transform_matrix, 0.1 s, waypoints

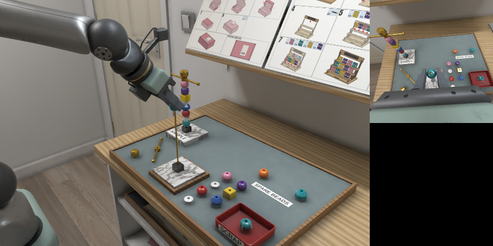R 440 -205 229, 64 -1 -77, -1 -100 0, 25. Camera 30 -779 525, 54 71 -44, 78 -62 -4
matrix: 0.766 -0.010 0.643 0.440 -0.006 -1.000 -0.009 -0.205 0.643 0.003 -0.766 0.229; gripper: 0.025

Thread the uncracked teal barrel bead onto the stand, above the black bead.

matrix: 0.765 -0.008 0.644 0.440 -0.006 -1.000 -0.005 -0.205 0.644 0.000 -0.765 0.208; gripper: 0.000
